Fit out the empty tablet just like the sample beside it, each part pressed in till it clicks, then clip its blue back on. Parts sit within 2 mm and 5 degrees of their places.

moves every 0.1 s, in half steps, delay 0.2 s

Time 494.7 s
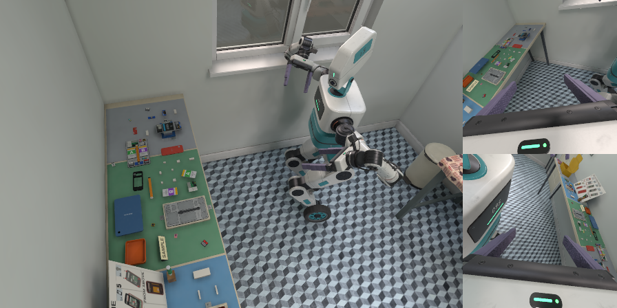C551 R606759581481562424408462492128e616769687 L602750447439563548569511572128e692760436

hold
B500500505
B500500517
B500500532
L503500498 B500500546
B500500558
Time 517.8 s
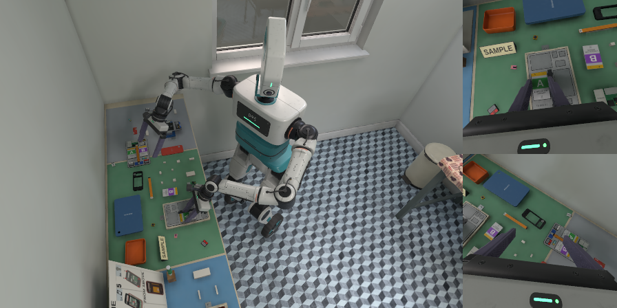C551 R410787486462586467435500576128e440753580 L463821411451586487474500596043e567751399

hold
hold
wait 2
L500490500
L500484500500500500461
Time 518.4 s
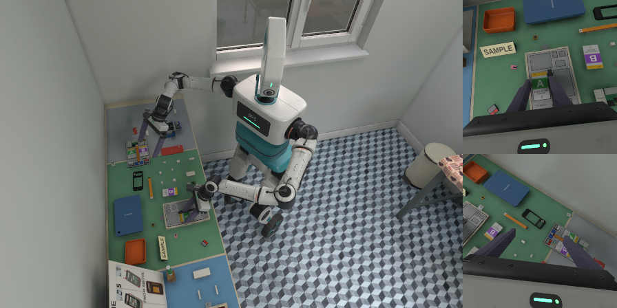C551 R410787486462586467435500576128e440753580 L463821411451586487474500596049e567751399

L500488500
hold
hold
hold
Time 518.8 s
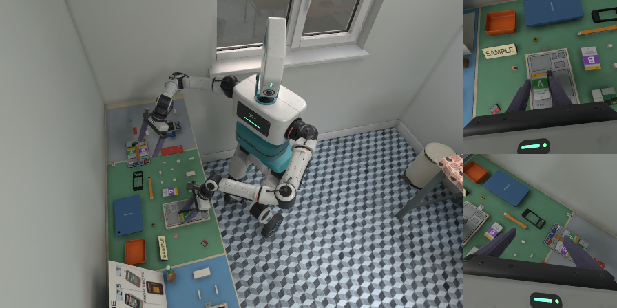C551 R410787486462586467435500576128e440753580 L463819411451586487474500596045e567750399

hold
hold
L500508500
L499514498
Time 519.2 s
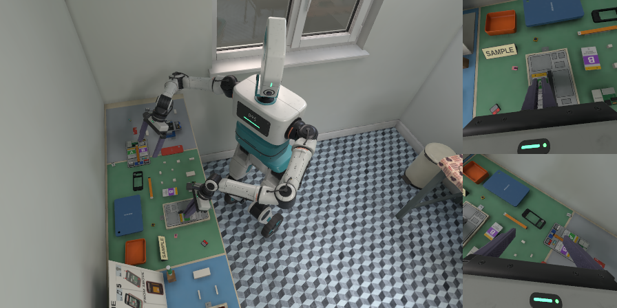C551 R410787486462586467435500576128e440753580 L463819411451586487474500596010e567750399

L499516498
L500514500
L501516502
L501522502
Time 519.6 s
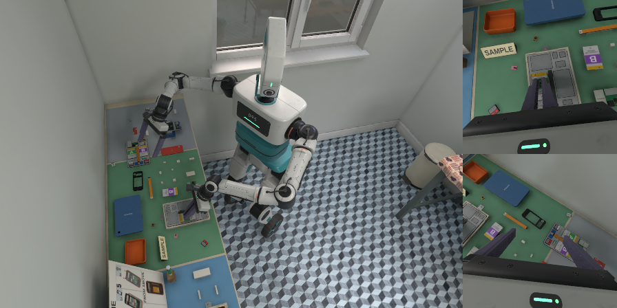C551 R410787487462586467435500576128e440753580 L463820411451586486474500596010e567751399

L501526502
L501528502
hold
hold
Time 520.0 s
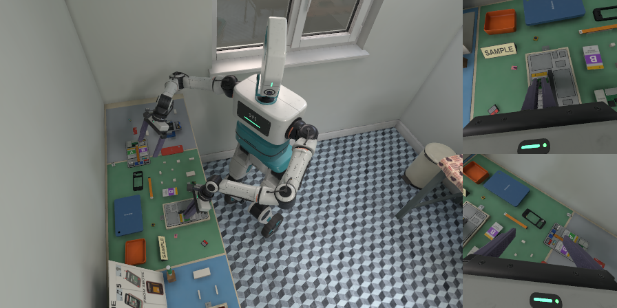C551 R410787487462586467435500576128e440753580 L463821411450585486474500596010e568752399

L501510502
L501494502502500499540
L501486502502500499540
L500480503500500500540
L500476517500500500540
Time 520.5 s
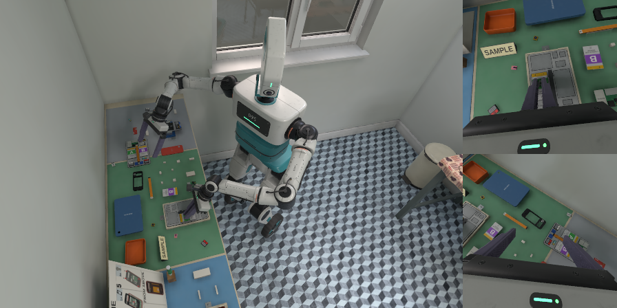C551 R410788486462587467435500576128e440753580 L463821411451586487474500596010e568752399

L501474534500500500531
L501482562
L500494584e466492515
L501500596
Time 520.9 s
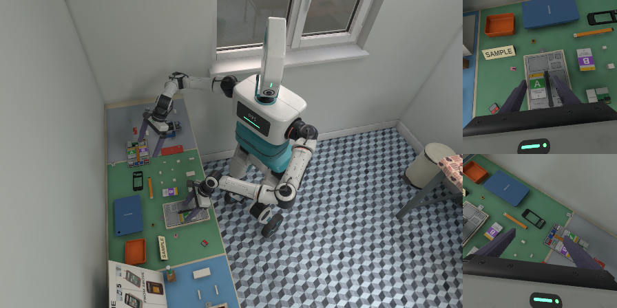C551 R410787486462586467435500576128e440753580 L463816415451586487474500596073e567750399

L503500602
L503504602502500499500
L503506595
L503508578
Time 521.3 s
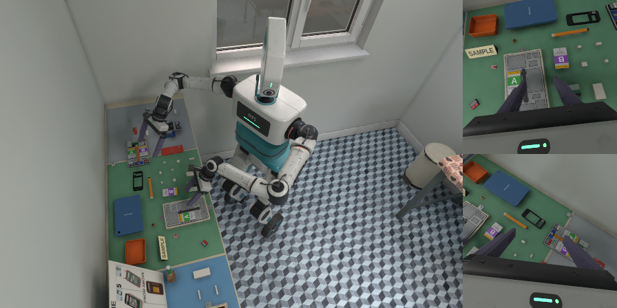C551 R410787486462587467435500576128e440753580 L463815436451586486474500596073e559749403

L502508556
L501506529
L501504512
hold
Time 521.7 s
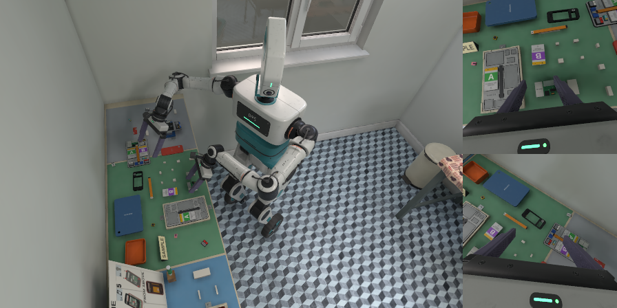C551 R410787486462586467435500576128e440753580 L464816453451586486473500596073e550751409

hold
hold
L494508499499498498500
L490516500
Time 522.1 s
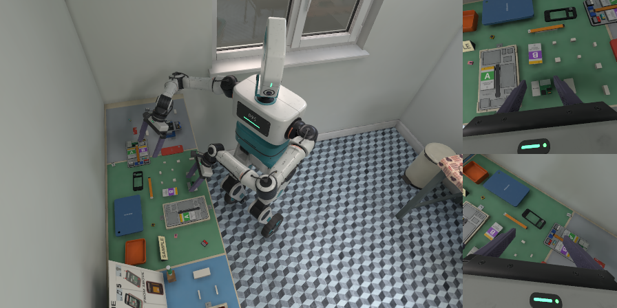C551 R410787486462586467435500576128e440753580 L464817454451586487474500596073e550752410

L491518502
L493518500
L494518499
L497516500
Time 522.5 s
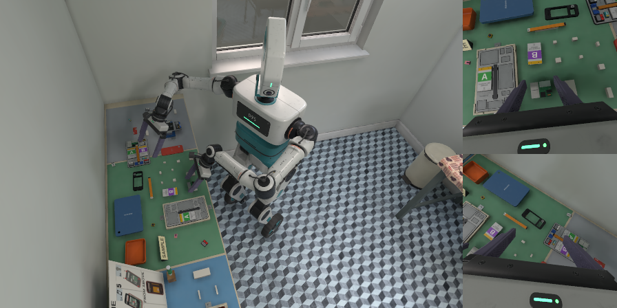C551 R410787486462586467435500576128e440753580 L462820454452586486473501596073e548753412

L500510500
L500506500
hold
hold
